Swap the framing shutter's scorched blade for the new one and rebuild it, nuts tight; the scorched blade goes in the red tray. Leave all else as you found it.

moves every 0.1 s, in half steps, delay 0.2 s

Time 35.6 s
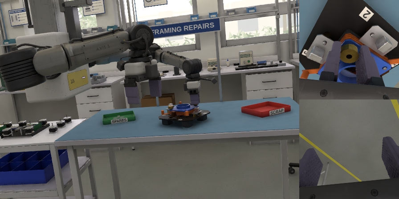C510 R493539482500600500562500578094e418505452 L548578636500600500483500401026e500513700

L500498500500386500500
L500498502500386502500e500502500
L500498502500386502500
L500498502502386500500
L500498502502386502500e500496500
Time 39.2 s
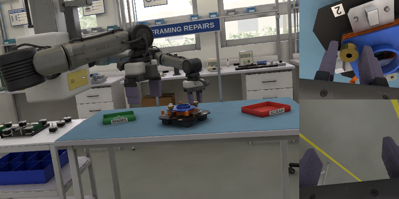C510 R493539482500600500562500578094e418505452 L548578636500600500404500470034e499518700

L500500500500608500500
L500500500500608500500
L500502500500608500500e502494498
L500502500500608500500
L500500500500610500500
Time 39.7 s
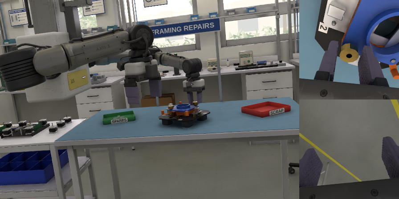C510 R493539482500600500562500578094e418505452 L548578636500600500419500559034e499517700

L500500500500608500500
L500500500500610500500e502492498
L500500500500610500500
L500500500500608500500
L500502500500608500500
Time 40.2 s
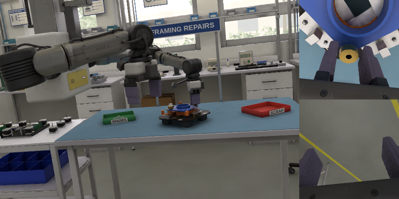C510 R493539482500600500562500578094e418505452 L548578636500600500504500600034e500516700

L500502500500608500500e500496500
L500502500500608500500
L500500500500602500500
L500500500500566500500
hold
